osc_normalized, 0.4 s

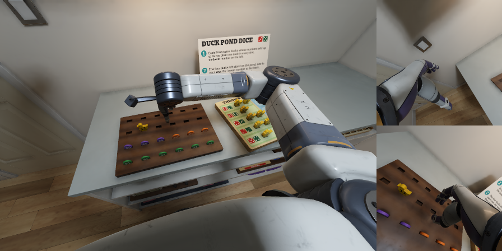R 504 -20 900, 0 0 -100, 100 4 0, 36, tips 15 21 124, 24 72 125, 6 72 125, -10 40 66, -22 39 60. L 607 380 1218, 0 0 -100, -100 0 0, 96, tips 15 12 123, 21 -106 124, 4 -106 125, -13 -107 122, -28 -104 102. Base. Head -15 51. Camera 124 -19 1290, 61 -16 -78, -25 -97 0

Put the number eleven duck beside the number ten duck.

[0.075, 0.516, -0.034, 0.008, 0.003, -0.033, 0.25, 0.000, 0.000, 0.000, 0.000, 0.000, 0.000, 0.000, 0.000, 0.000, 0.000, 0.000, 0.000, 0.000, 0.000, 0.000, 0.000, 0.000, 0.000, 0.000, 0.000, 0.000, -1.00, 0.000, 0.000, 0.000, 0.000, 0.000, 0.000, 0.000, 0.000, 0.000, 0.000, 0.000, 0.000, 0.000, 0.000, 0.000, 0.000, 0.000, 0.000, 0.000, 0.000]
